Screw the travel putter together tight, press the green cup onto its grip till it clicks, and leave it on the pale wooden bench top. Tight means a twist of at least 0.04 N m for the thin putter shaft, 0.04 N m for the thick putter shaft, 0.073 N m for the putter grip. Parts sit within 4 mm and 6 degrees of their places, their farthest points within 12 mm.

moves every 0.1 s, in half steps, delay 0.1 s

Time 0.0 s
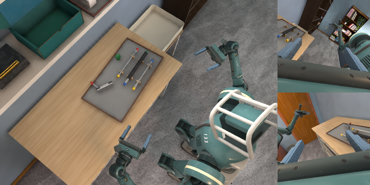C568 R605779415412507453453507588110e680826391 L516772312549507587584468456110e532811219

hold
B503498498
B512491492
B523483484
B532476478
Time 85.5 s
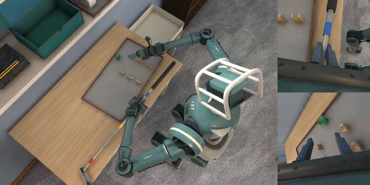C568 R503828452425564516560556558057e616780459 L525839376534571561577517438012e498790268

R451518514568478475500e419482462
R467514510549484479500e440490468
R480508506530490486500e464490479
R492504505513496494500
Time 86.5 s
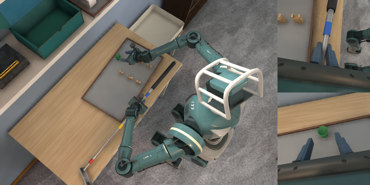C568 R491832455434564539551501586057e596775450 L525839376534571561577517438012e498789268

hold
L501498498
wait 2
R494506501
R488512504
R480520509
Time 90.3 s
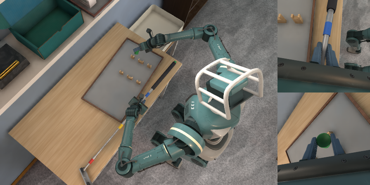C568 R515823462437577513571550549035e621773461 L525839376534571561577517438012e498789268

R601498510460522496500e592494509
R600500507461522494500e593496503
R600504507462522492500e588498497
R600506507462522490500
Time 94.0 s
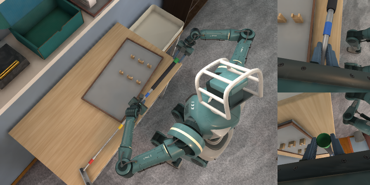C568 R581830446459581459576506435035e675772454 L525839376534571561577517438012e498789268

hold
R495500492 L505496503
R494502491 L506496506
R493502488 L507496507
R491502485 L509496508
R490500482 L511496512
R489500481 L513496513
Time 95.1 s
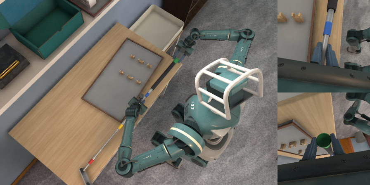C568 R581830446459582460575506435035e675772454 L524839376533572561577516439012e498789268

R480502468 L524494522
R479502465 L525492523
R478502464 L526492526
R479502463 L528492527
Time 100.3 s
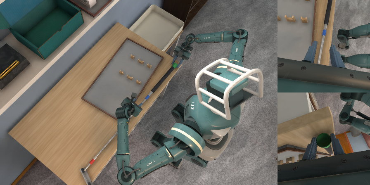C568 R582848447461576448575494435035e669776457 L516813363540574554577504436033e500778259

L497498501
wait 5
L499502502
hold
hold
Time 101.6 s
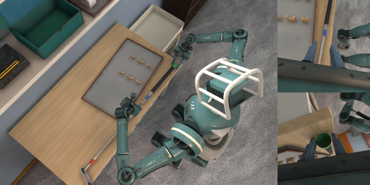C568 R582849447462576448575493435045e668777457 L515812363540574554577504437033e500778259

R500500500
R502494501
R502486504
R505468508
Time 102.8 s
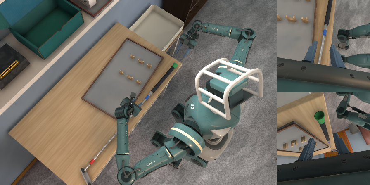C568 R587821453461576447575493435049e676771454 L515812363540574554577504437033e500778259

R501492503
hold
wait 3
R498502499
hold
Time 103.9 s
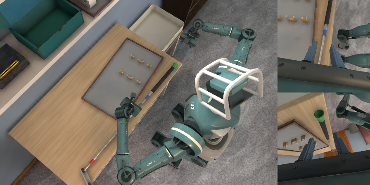C568 R587819453461576447575493435049e676771454 L515812363540574554577504437033e500778259

hold
hold
hold
hold
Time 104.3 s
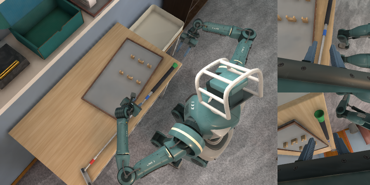C568 R587819453461576447575493435049e676771454 L515812363540574554577504437033e500778259

done
